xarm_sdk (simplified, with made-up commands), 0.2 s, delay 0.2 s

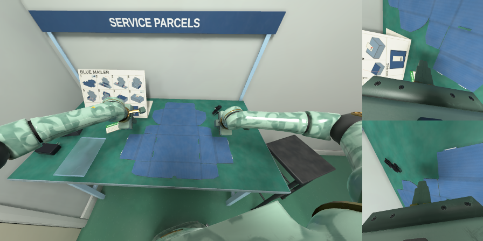R 502 -335 87, 51 -17 -84, -80 25 -54, 0. L 635 104 114, 50 -12 -86, -83 20 -52, 0. Base. Head -15 46. Camera 140 -21 585, 67 -18 -72, -26 -96 0
right.set_servo_cartesian([502.2, -334.9, 87.3, -147.3, -0.5, -107.6])
right.set_gripper_position(0)
left.set_servo_cartesian([635.3, 103.9, 114.5, -148.8, -0.2, -103.4])
left.set_gripper_position(0)
base.move(0.0, 0.0, 0.0)
head.move(-15.4, 46.2)

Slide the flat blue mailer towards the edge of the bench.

right.set_servo_cartesian([501.7, -334.8, 70.8, -147.3, -0.5, -107.6])
left.set_servo_cartesian([640.8, 101.9, 72.4, -147.4, 0.9, -107.4])
